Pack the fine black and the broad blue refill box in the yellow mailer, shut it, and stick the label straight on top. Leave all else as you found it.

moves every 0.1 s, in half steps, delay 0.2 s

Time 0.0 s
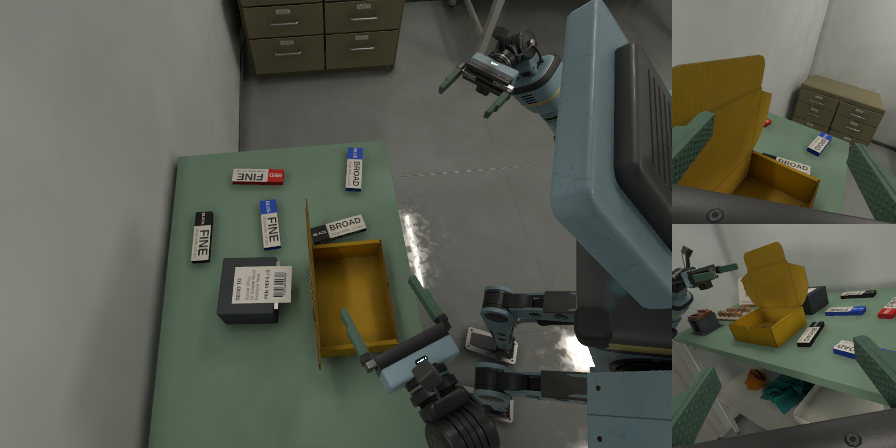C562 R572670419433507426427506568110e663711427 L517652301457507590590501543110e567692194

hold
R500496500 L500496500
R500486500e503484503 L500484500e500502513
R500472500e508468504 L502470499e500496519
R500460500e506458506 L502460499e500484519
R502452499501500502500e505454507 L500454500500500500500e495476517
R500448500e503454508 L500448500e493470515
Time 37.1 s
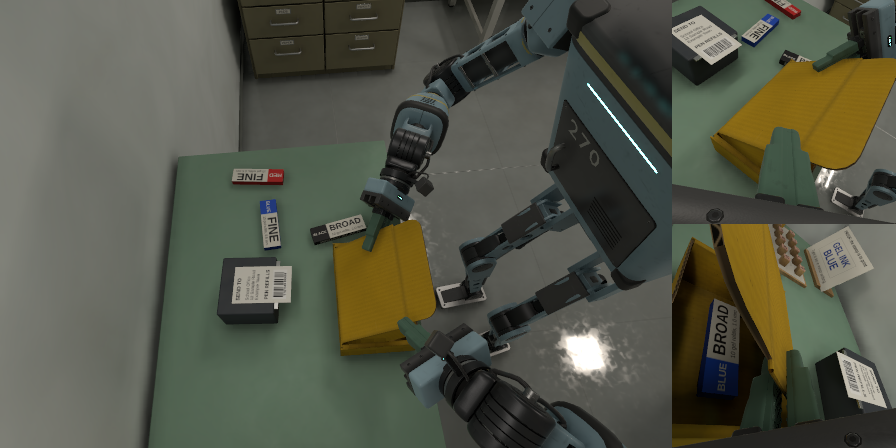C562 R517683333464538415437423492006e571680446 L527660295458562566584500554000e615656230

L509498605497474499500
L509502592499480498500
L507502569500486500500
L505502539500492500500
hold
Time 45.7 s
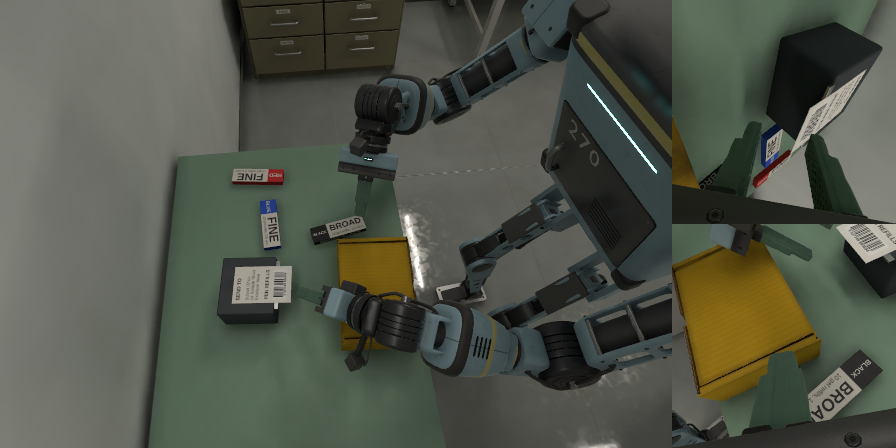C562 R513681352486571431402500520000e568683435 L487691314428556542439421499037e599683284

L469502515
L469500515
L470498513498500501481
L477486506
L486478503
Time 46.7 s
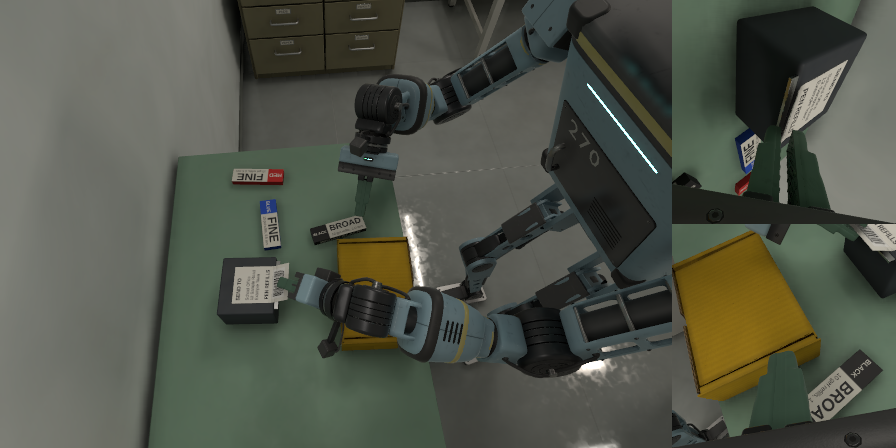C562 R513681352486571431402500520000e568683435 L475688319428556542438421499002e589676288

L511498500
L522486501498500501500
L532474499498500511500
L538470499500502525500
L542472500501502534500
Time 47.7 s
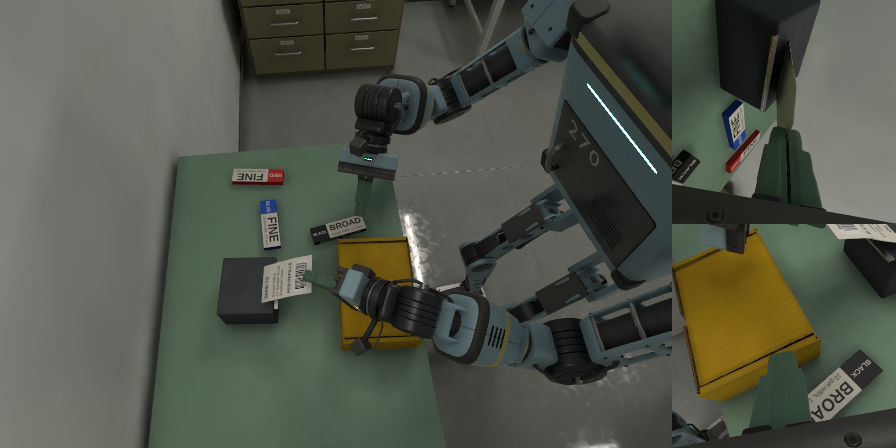C562 R513681352486571431402500520000e568683435 L488678319415531541466406500000e606687286

hold
L498502501
hold
hold
R518516473 L521502499501500502500
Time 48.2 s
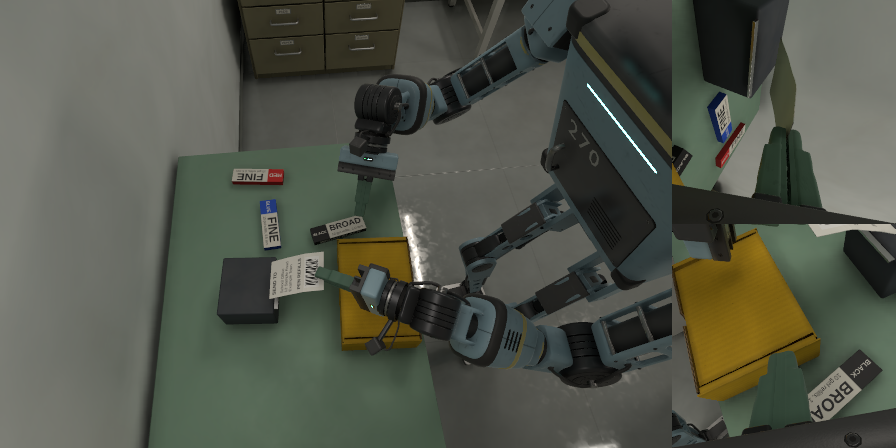C562 R513681352486571431402500520000e568683435 L493675319411520541478402500000e613690285

R538532444500502500500 L544502499501500504500
R549540430 L557502499499500504500
R546540433500502500500e537524460 L557502499500500506500e554512490
R529544456 L555504500500500506500e557510486
R512542481 L554502502500500506500
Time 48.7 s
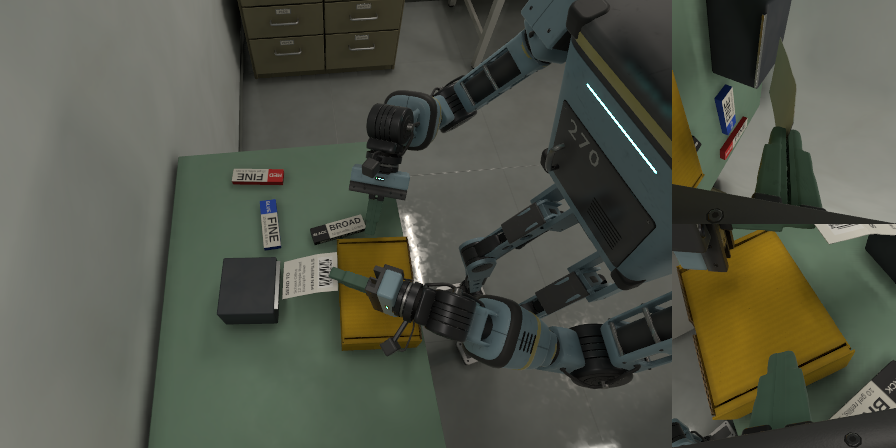C562 R520687342486571431402500520000e572686430 L501675319411518541480402500000e621693285

R496526495 L556504502501500508500
R485510499 L555506500500500511500
R474510499 L552512497500500513500
R471506502502502499500 L550514497500500517500
R475484509 L547516496500498517500
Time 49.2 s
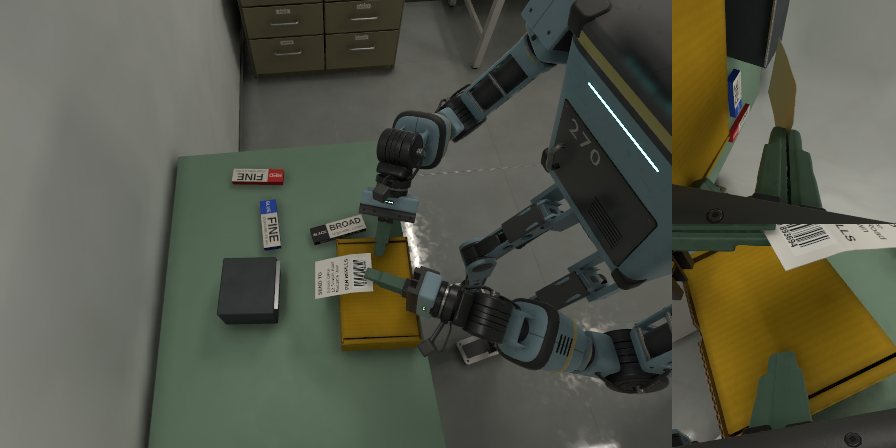C562 R523694336485570430402500521000e577688426 L516676319409511541488401500000e637695282

R481460517 L542516498500498513500
R477448531 L525510500500500506500
R472456542
R478476529
hold
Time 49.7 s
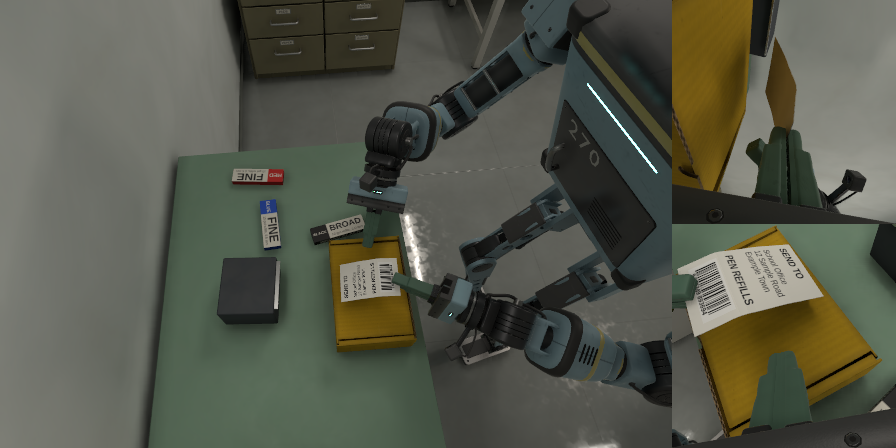C562 R516687339485571431402500522000e571685427 L528680318408500540500400500000e652694277

hold
hold
hold
R493500468500498500500 L501514502500496500500
R487502433500496500500e479494442 L503530503500494500500
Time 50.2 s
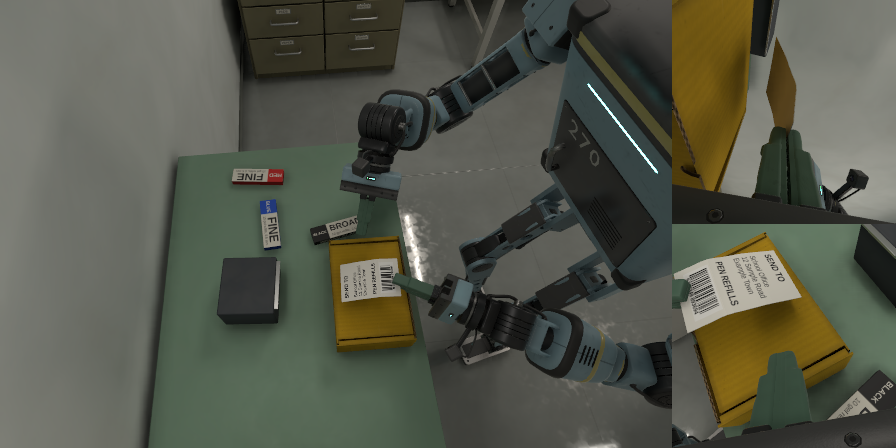C562 R514684343485571431402500522000e568684429 L528680318408500540500400500000e651694277

R483504404500496500500e474490420 L503534503500494494500e515506537
R480508395500496500500e473482418 L503530501502496487500e514508552
R483524421e488488443 L503522501502498480500e508506559
R491542457498498501500e505500471 L503518501501498474500e501504552
R497546484 L503510501e499502532
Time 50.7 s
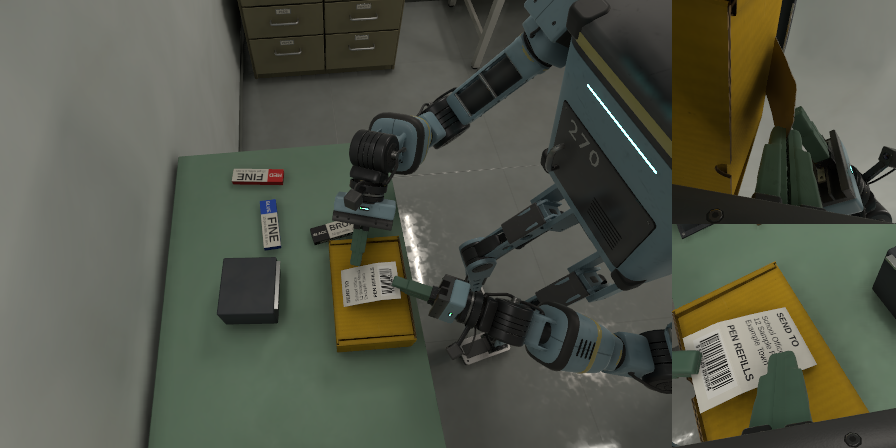C562 R510685324487571431402500518000e563681413 L528686319407505536495400499000e654695284

R499538498 L500504500500500494500
R500520500 L500502500
hold
hold
L500500500500500500513
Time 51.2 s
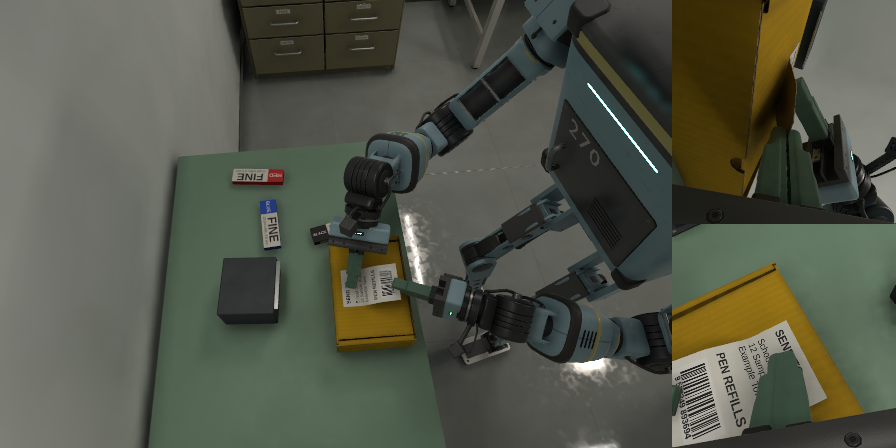C562 R509693318487570430402500517000e564682410 L529689319408516536483402499000e654695292

hold
hold
hold
L516498497
L544496493
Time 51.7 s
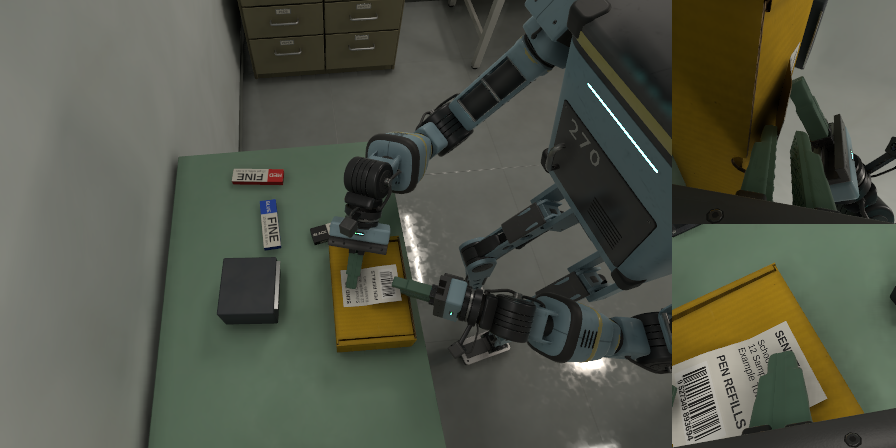C562 R509693318487570429402500517000e564682410 L529689319408516536482402499013e655695292

R503500501 L557486469500500500507
R503488501504500499500 L549474434e548482430
R518482502 L533466408501500502509
R550492504 L520464395
R560510507 L517464397500500500506
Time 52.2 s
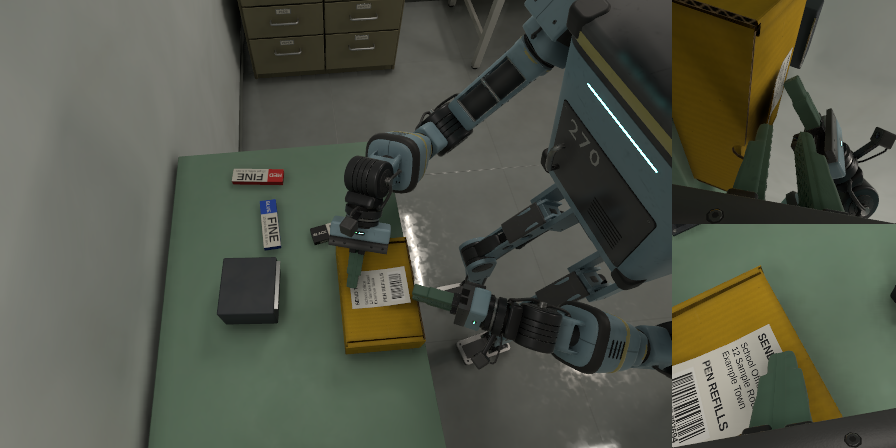C562 R509692318488570430402500517000e564681410 L539686312408516535482402499020e665693285

R537520504 L514466408e514456402
R513520500 L508476433
R502512499 L502490470
R500502500
R500488500
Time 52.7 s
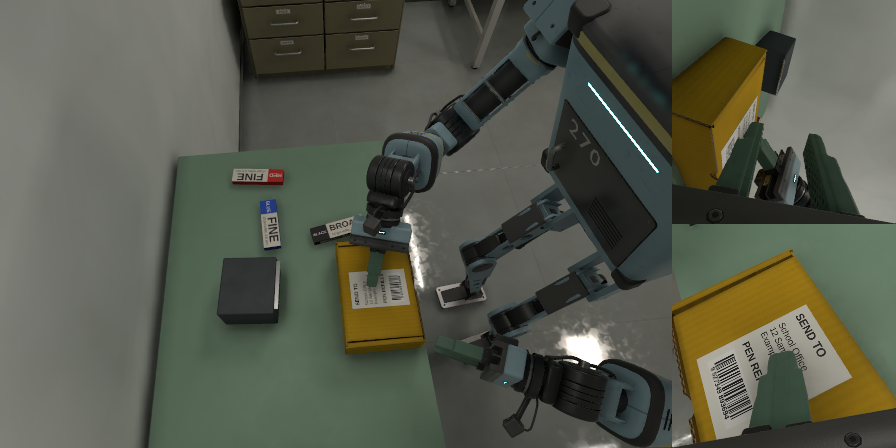C562 R519693319487570430402500518000e570685413 L544677287408516536483402499035e669683259

R518482502
R548488504e527516505
R555508506
R535522503
R513522500
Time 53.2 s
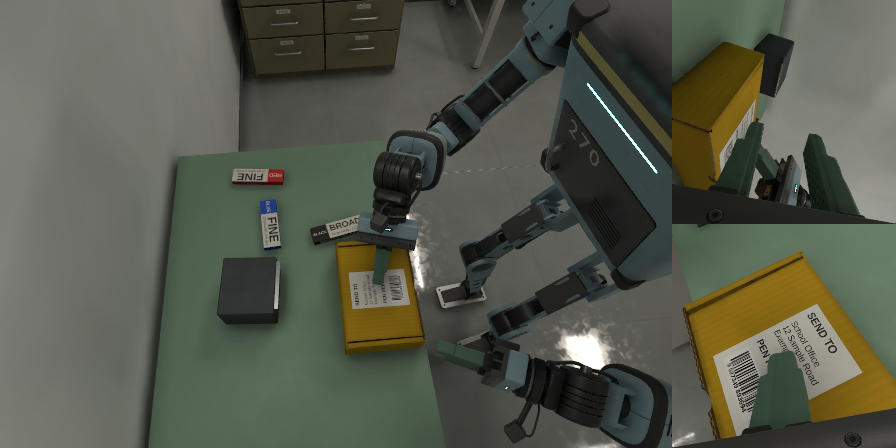C562 R524691320488571430402500518000e572686414 L544677286408516536483402499035e669683258

R502512499
hold
hold
R499480504
R498452513502500499525
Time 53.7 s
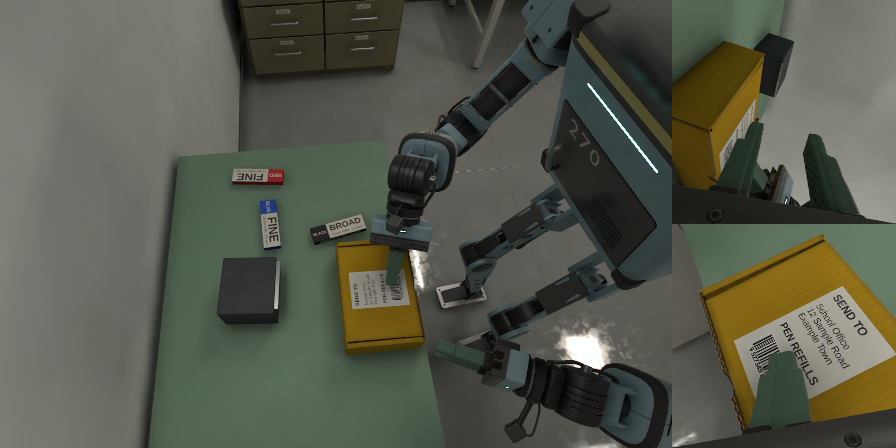C562 R528694320487570430402500518000e576688415 L544677286408516536483401499035e669683258

R499440545
R499448581500500500540e492496549
R500458602499500498534e502498565
R500462604499500498539e504494571
R500468596e502492567
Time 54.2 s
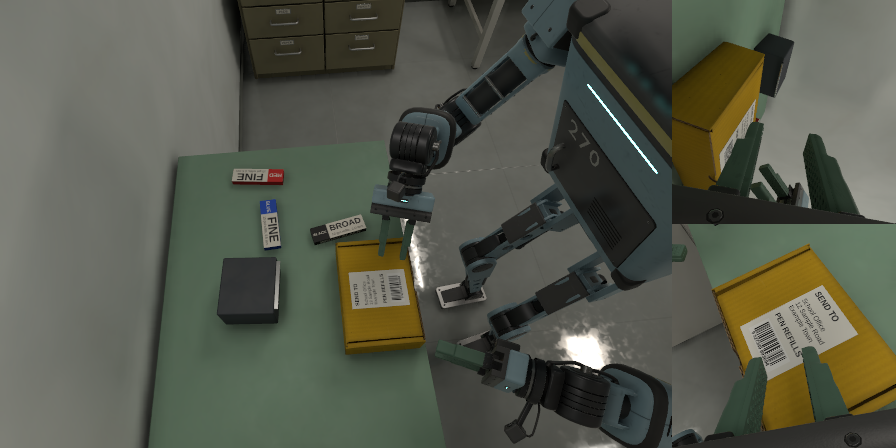C562 R528682333487571430402500518038e572687420 L544677286408516536483401499035e669683258

R499474581e503492556
R500484547
hold
R500502500
hold
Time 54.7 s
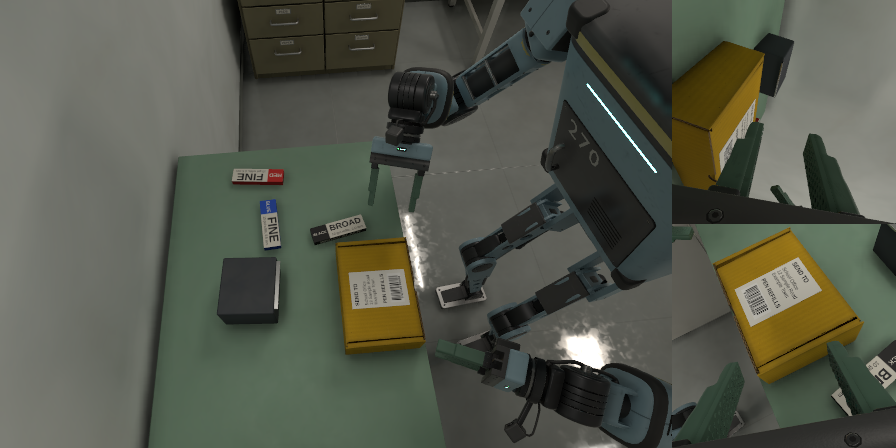C562 R528674353487570430402500518070e573685436 L544677286408516536483401499035e669683258

L502504506501502497490
L511522530505510485500
L518542557512520473468
L524554574513526466500e480498486
L527558582515528463500e473500484
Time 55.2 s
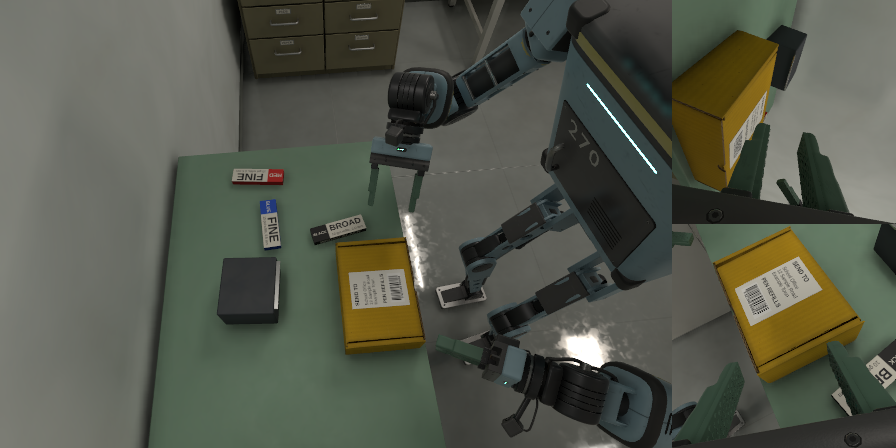C562 R528675353488571430402500518070e573685436 L545680291411521541475403497018e669683258

L523558583515528463500
L515556579513526466500
L493548570509518478500
L469540557503508490500
L461524533
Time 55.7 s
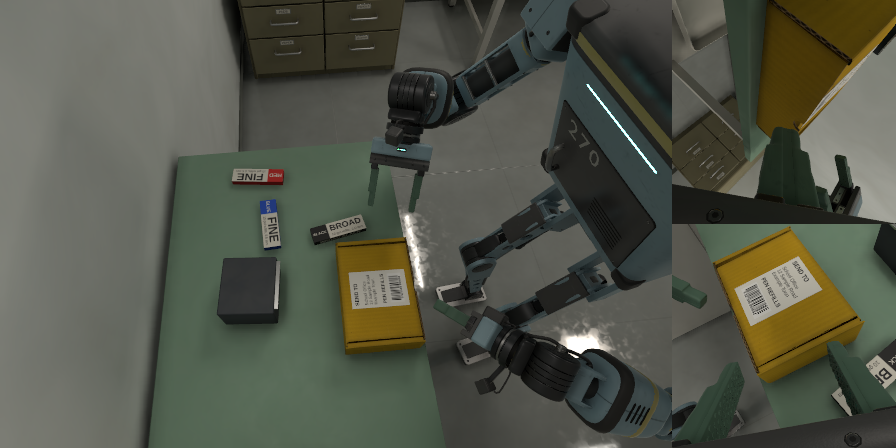C562 R528675353488571430402500518070e573685436 L550696313435540564445417495000e661685257

L461510509
L463502498
L463500496
L463498496
L471498497
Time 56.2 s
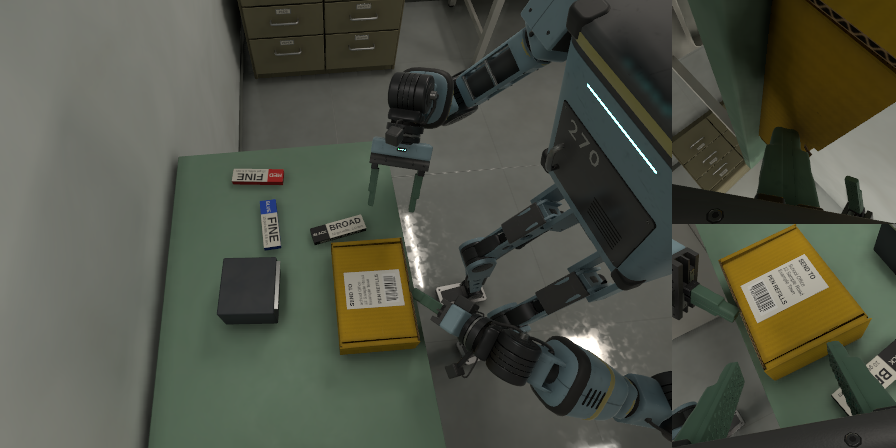C562 R528675352488571430402500518070e573685436 L540700318437541566443418496000e649690263

L504488499
L536474500500500500530
L557456493
L563442486500500500540
L558444484500500500537e544478470
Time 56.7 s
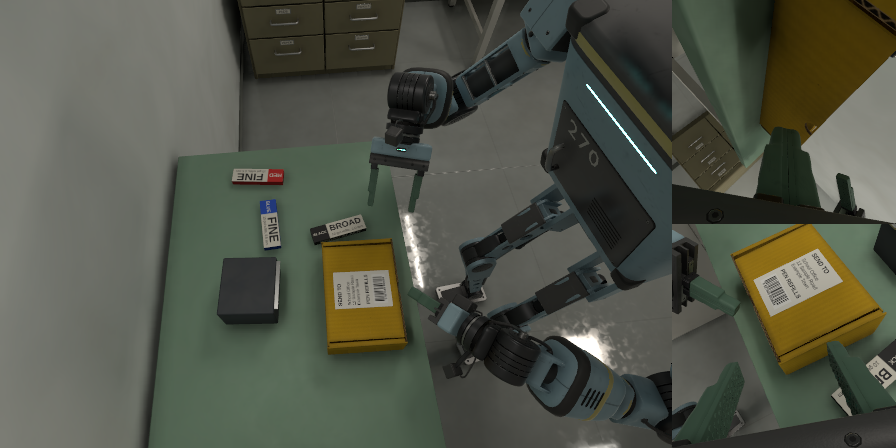C562 R528675353488570430402501518070e573685436 L541696318437541566443418496006e647690263

L544454487e535480473
L525474491e518488485
L508492497e506496494
hold
hold
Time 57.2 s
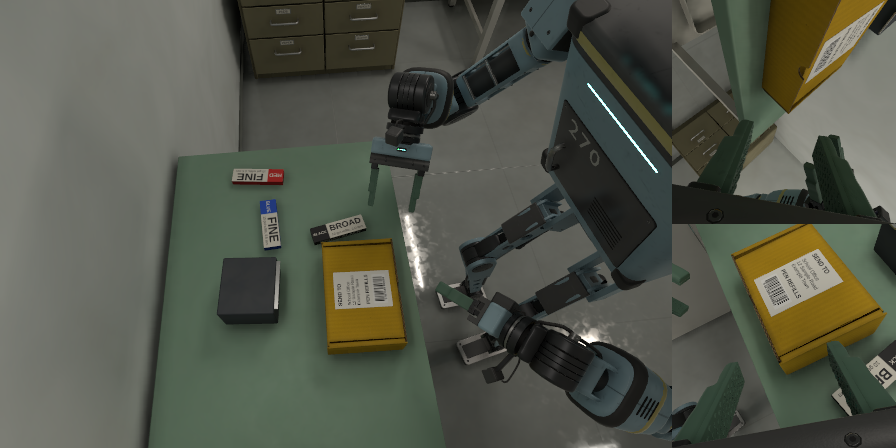C562 R528675352488570430402500518070e573685436 L552685314437541566443418496050e657685256

hold
hold
hold
hold
hold
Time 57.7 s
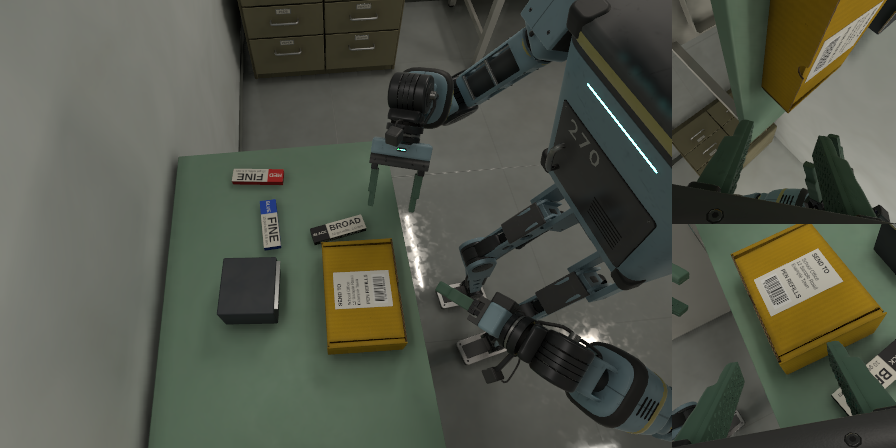C562 R528675353488571430402500518070e573685436 L552684314437541566443418496050e657685256

hold
hold
hold
hold
hold
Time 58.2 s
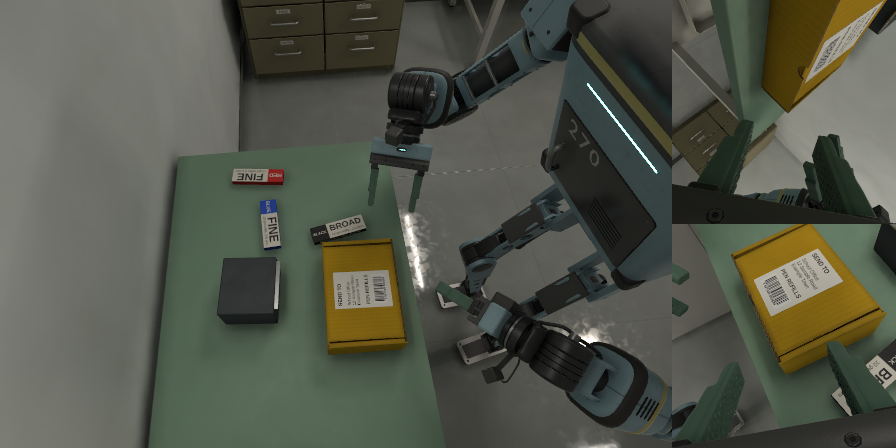C562 R528675353488571430402500518070e573685436 L552684314437541566443418496050e657685256

done
